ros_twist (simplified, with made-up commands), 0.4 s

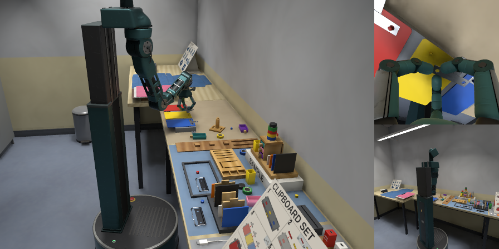R 272 377 861, 10 -2 -99, 37 -93 5, 16, tips 0 -15 134, 14 8 136, -15 8 136. Base. Camera 461 -1475 1569, -9 91 -40, 99 10 1

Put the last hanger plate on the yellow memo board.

twist: {linear: {x: -0.014, y: 0.045, z: -0.015}, angular: {x: 0.05, y: 0.17, z: -0.26}}
gripper: {position: 0.001}
thumb: {thumb_x: 0.000, thumb_y: 0.000, thumb_z: 0.000}
index: {index_x: 0.000, index_y: 0.000, index_z: 0.000}
middle: {middle_x: 0.000, middle_y: 0.000, middle_z: 0.000}
cmd_vel: {linear: {x: 0.000, y: 0.000}, angular: {z: 0.000}}
